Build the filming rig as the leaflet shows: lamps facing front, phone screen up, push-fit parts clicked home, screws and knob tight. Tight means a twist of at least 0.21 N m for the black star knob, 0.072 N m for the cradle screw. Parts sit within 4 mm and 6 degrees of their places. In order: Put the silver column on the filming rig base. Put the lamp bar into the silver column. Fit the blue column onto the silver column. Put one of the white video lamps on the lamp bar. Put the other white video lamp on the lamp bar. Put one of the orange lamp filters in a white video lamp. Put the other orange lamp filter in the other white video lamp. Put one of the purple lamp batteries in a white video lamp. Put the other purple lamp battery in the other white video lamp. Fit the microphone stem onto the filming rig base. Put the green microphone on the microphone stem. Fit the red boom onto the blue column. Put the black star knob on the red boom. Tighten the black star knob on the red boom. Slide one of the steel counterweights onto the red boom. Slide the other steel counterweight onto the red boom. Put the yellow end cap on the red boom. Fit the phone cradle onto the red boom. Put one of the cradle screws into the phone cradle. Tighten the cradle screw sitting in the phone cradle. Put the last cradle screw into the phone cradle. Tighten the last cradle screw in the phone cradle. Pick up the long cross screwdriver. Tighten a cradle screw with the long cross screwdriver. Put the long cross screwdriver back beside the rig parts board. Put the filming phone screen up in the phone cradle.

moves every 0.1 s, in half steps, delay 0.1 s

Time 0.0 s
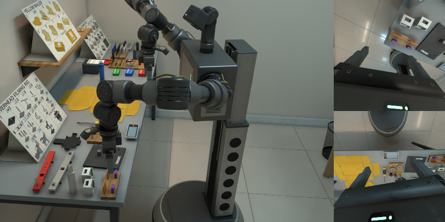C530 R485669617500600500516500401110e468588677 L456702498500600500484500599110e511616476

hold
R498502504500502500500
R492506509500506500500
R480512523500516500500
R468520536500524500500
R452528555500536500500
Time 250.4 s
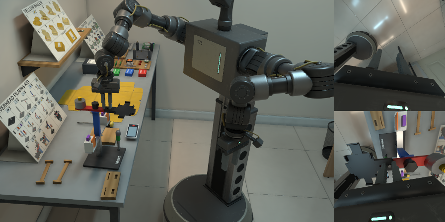C530 R444680562500600500402500479015e463592621 L563688479500600500421500439042e622603481

R501500502500368500500e500498500
R501500502500376500485e500500500
R500500500500418500500
hold
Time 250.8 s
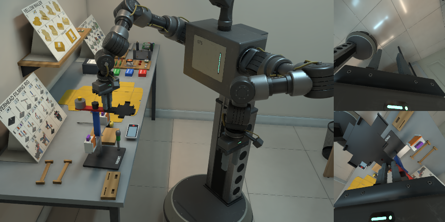C530 R444680562500600500445500417008e463591621 L563688479500600500421500439042e622603481

hold
R500500500500508500500
R500500500500548500500
R498500501500594500500
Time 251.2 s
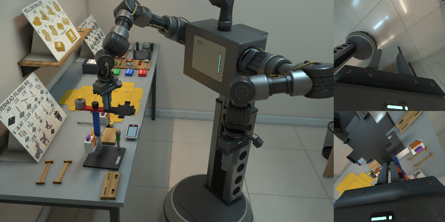C530 R444680562500600500439500421008e463592621 L563688479500600500421500439042e622603481

R500500500500622500500
R500500500500630500500
R500500500500630500500e490520501
R501500502499628498500e493508504
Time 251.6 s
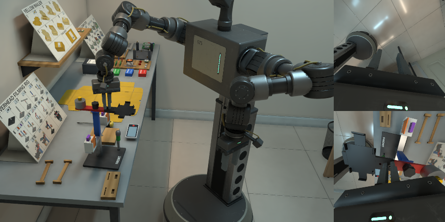C530 R444680562500600500400500493008e460597621 L563688479500600500421500439042e622603481

R501498502499628498500e497500503
R501498502500628500500e500500500
R503498500500630500500e502500499
R503498500500630500500e502500499
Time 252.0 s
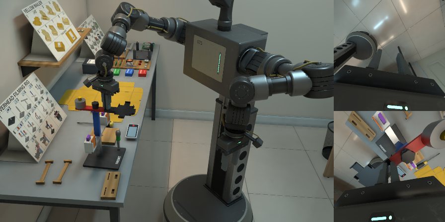C530 R444680562500600500430500572008e460597621 L563688479500600500421500439042e622603481

R503498500500628500500e502498499
R503498500500630500500e502500499
R504498499500630500500e502498499
R504498499499630498500e500500497
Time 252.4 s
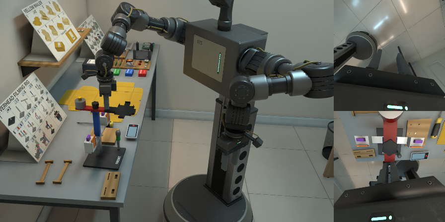C530 R444680562499600500510500599008e460597621 L563688479500600500421500439042e622603481

R504498499499628498500e500498500
R504498499499628498500e500500500
R503498497500628500500e502500499
R505498496500630500500e502500499
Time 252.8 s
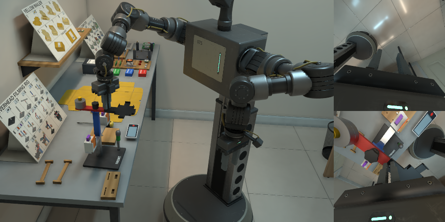C530 R444680563500600500582500557008e460597621 L563688479500600500421500439042e622603481

R505498496500630500500e503498497
R502498496499630498500e500500500
R502498496497630500500e500498500
R502498496498630501500e498500501
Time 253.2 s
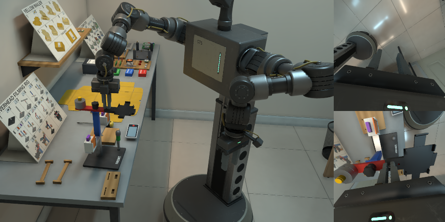C530 R444680563500600501597500474008e460597621 L563688479500600500421500439042e622603481

R500498494498630501500e498504501
R500498494497622500500
R499498496497582500500
R499498496497536500500
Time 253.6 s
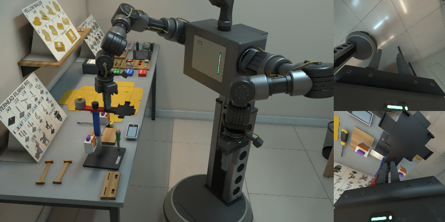C530 R444680563500600500552500414008e459599621 L563688479500600500421500439042e622603481

hold
R499498496500500500500
hold
hold
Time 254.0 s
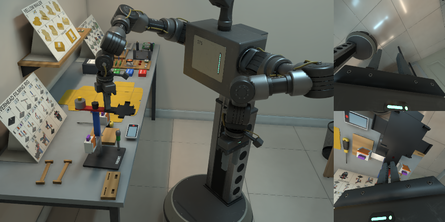C530 R444680563501600501548500412008e459599621 L563688479500600500421500439042e622603481

hold
R499498496498498501510
R499498496498498501507
R499498498
hold
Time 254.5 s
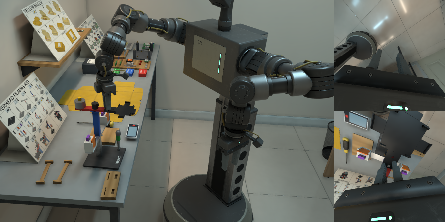C530 R444680562500600500549500413015e459599621 L563688479500600500421500439042e622603481

R500500503500474500500
R500500500500428500500e508480503
R500500500500388500500
R500498500500372500500
